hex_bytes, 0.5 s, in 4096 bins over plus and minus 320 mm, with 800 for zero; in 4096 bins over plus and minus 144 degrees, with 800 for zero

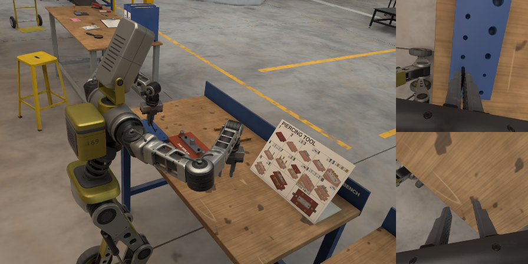R 199 840 1094, 0 100 0, 100 0 6, 35. L -164 925 1602, -7 99 13, 89 0 45, 5. Base. Camera 1032, 5 51 86, 99 -10 0

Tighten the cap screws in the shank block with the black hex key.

800800800800800800AD78287FE8D480C80F7B2FF6800800800
